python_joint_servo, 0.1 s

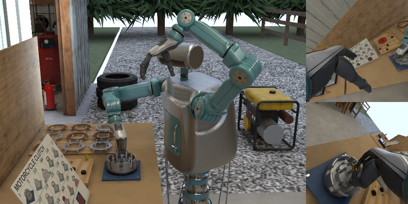R joints 88 20 -82 104 83 -58 -6, 416 68 92, 3 3 -100, 2 100 3, 14, tips 17 27 106, 18 66 108, 6 45 63. L joints 22 130 42 101 -52 94 -145, 325 306 496, 0 0 -100, -100 0 0, 96, tips 15 12 123, 21 -106 124, 4 -106 125. Torso joints 272. Base. Camera 777 1563 776, -31 -91 -28, -95 33 0
right.servo_j([1.529, 0.341, -1.433, 1.823, 1.449, -1.006, -0.109])
right.gripper.move(0.014)
right.move_thumb(0.017, 0.027, 0.106)
right.move_index(0.018, 0.066, 0.108)
right.move_middle(0.006, 0.045, 0.063)
left.servo_j([0.385, 2.269, 0.736, 1.756, -0.913, 1.632, -2.539])
left.gripper.move(0.096)
left.move_thumb(0.015, 0.012, 0.123)
left.move_index(0.021, -0.106, 0.124)
left.move_middle(0.004, -0.106, 0.125)
torso.move(0.272)
base.move(0.000, 0.000, 0.000)

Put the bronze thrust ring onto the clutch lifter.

right.servo_j([1.491, 0.344, -1.455, 1.816, 1.411, -0.979, -0.122])
right.gripper.move(0.000)
right.move_thumb(0.017, 0.029, 0.105)
right.move_index(0.018, 0.062, 0.107)
